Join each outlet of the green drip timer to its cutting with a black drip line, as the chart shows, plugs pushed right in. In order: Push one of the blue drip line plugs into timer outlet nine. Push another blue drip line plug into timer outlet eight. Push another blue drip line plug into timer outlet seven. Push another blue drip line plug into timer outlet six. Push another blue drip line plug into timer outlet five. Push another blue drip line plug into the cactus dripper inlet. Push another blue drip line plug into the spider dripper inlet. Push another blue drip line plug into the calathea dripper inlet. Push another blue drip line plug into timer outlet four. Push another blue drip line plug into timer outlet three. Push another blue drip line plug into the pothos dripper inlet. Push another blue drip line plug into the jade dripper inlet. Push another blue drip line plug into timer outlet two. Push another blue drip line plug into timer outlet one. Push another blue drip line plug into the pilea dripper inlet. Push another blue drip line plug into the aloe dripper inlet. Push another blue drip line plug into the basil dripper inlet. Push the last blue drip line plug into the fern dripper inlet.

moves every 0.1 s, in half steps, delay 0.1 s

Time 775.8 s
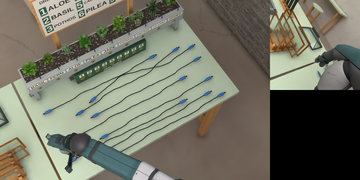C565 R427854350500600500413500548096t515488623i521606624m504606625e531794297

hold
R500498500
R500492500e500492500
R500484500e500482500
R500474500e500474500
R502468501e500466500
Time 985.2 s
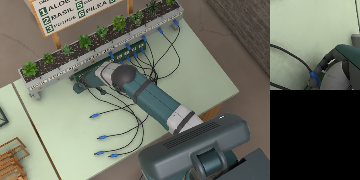C565 R437912450517576563417545468003t519534606i518558607m507545563e490787394

R500500500497496492500
R500500500492492485500
R499500497490490480500
R499502497488490479500
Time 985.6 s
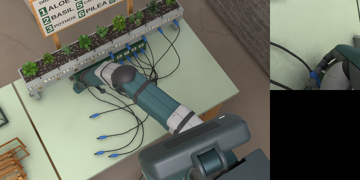C565 R437912450519576562420549465003t519534606i518558607m507545563e490788394

R501502498488490479500
R500500500489490481500
R498500504493494488500t500508496i502492495
R493500510t499507497i501493496
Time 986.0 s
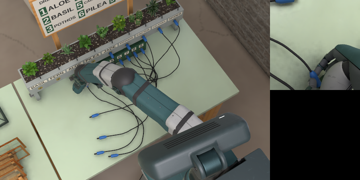C565 R437912449526578556432557453003t519534606i518558607m507545563e490794394

R493500514
R493500514
R496500509
Rt500509496i502491495
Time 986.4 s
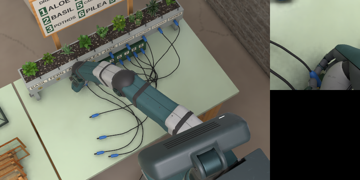C565 R436913451527578556433557453003t518534606i518558607m507545563e490797395

R499498506t500511495i502489494
Rt500513494i502488492
R498498504t501514493i503486491
R497498505t501516491i502484489
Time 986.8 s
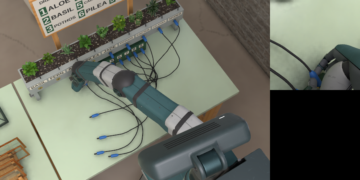C565 R436913452527578556433557453002t519535606i520558607m507545563e490798395

R494502508
R490500513t501516492
R489500515
R490496517
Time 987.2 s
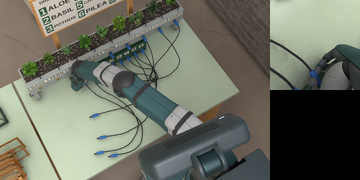C565 R436913453528578556433557453001t519535605i519557607m507545563e490800395

R494494522
R494494522
R493498514
R490498511t500515492i503484491
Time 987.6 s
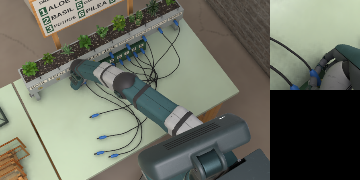C565 R435913454528578556433557452001t520536605i519558607m507545563e491802395

R495498506
R498498504
hold
hold
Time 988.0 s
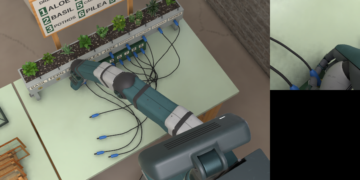C565 R435913454527578556433557453001t520536605i518558608m507545563e491801395

R498498504t500513493i503486491
R498498504500500500500t500506497i501494497
R499498502t500499500i500501500
R501496498500502500500t500497500i499503500
R500486487500510504500t500495501i499504500
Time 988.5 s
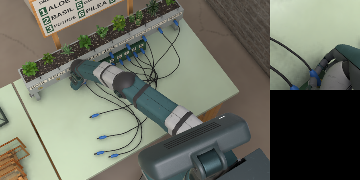C565 R435913454527578556433557452003t520534605i518559608m507545563e491801395

R501470470500520509500t499492501i499508500m500499504
R507452452498536514500t498494501i499507500m500498507
R514442442495548520500i499504500m500499508
R519440441494556526500m500500507
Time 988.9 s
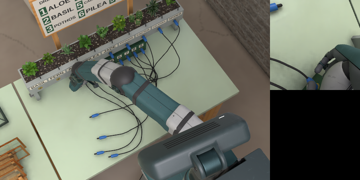C565 R436904445531582548418549470014t518527606i517567608m507543569e489782393

R527442442492560527500m500500505
R532448446489560528500
R534454452489560528500
R534462456486558529500
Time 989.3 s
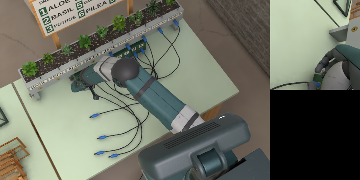C565 R442894434530590531405531502014t518527606i517567608m507543574e492766389

R535470459485558531500
R535480463485558531500
R533492467483556532500
R532504471482556534500
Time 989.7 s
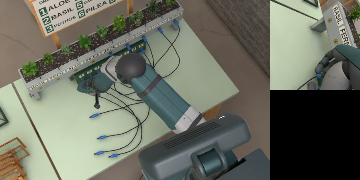C565 R448889425518598511409512540014t518527606i517567608m507543574e496754387

R531514472482556534500
R531528477481554535500
R529540481481552535500
R526552482480552537500
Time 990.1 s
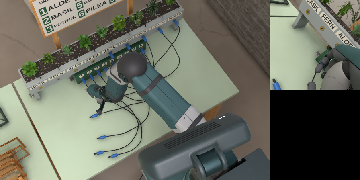C565 R453893419493600496431498572014t518527606i517567608m507543574e497755388

R524558482479550539500
R518562484481544535500
R513562486483536532500
R507562490486528524500
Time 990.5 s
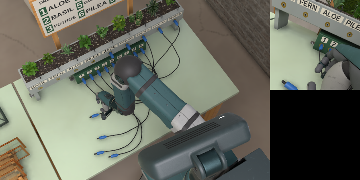C565 R457904415465593489460496591014t518527606i517567608m507543574e494768392

R503556495489520519500
R501534498495512511500
hold
R502500501
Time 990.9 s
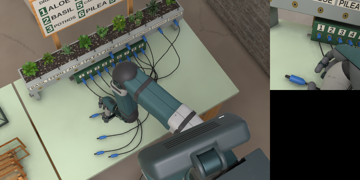C565 R457914413452587488472498596014t518527606i517567608m507543574e491782394

R500500500500500500500
R496502498
R476514491502492496500
R458526482503484495500
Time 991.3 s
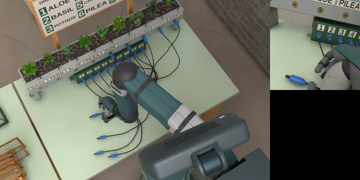C565 R456914413452587487471498596014t518527606i517567608m507543574e491782394

R463534485503486495500
R480532491
R495520497
R500506500
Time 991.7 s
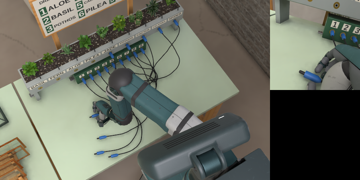C565 R450920411456589485464498593013t518527606i517567608m507543574e488787391

R501504498t499500501
hold
Rt500504501i501495500
Rt500504501
Ri501495500
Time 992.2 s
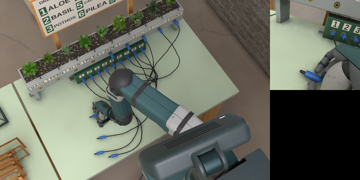C565 R450920410456589485464498593009t518529606i518564608m507543574e488788391

Ri500495500
Rt499502500i500495500
Rt499502500i500495500
Rt499503500i501495500
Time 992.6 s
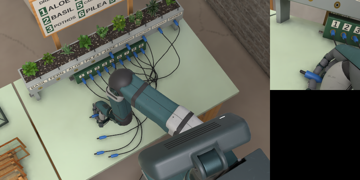C565 R449920410456589485464498593004t518531606i518558608m507543574e488788391

R501504503t499502500i500497499
Rt500509496i502492495m500500498
R502504501t501515492i503487491m500500497
R502498501t501517491i503485490m500500497
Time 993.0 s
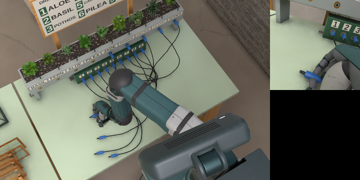C565 R449921410456589485464498593002t519533605i519557607m507543573e488788391

R502476501496502500500i503483490m500500497
R501448503491508500500t501515492i503485491m500500497
R502420510483518503500t501511495i502488494m500500497
R503406512473528505500t500507497i501492496m500500497
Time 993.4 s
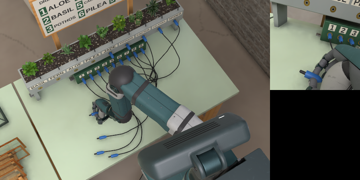C565 R450911411454587482470504595001t518534606i519556608m507543568e489778391

R502402514464538505500t501509496i502490495m500500497
R503408517460544505500t501511494i503488493m500500497
R506422520460548505500t501513493i502487491m500500497
R509436522462550506500t501515492i502485490m500501498
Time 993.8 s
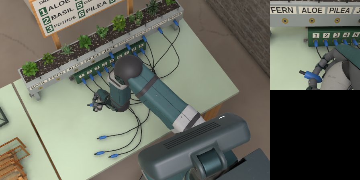C565 R450894414445580476495525597001t518534606i518557608m507543565e494761389

R510454525463552504500t502516490i504484489m500501498
R514468527465552503500t502517490i503483489m500501499
R516482532466552502500
R518494537469552501500
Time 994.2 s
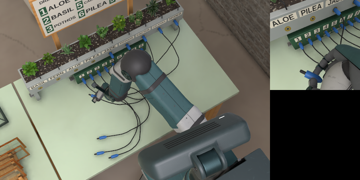C565 R452884419433571479528550582001t518534606i519556608m507545563e500750388

R519502544473552501500
R521506554476550500500
R518510566480544500500
R515516580485540499500
